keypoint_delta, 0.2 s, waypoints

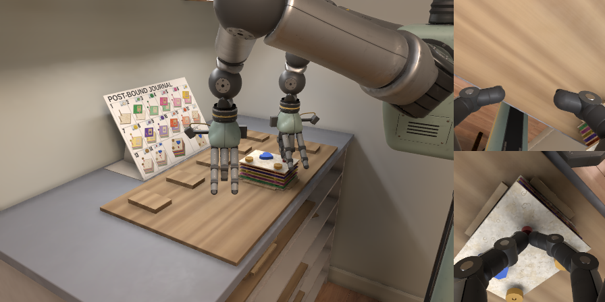R 187 415 1010, -1 100 3, 25 3 -97, 0, tips 0 -10 143, 23 100 132, 0 6 145, -23 98 134. L -3 381 795, 0 100 0, -1 0 100, 45, tips 0 32 129, 23 -101 131, 0 -30 131, -23 -102 129. Base. Camera 1373, 0 37 93, 100 -1 0

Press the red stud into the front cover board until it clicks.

R501519501499499500499499500t500502499i500500501m500496499r500501499 L500500500500501505500501496t500500500i500498498m500500500r500501501 B500500500
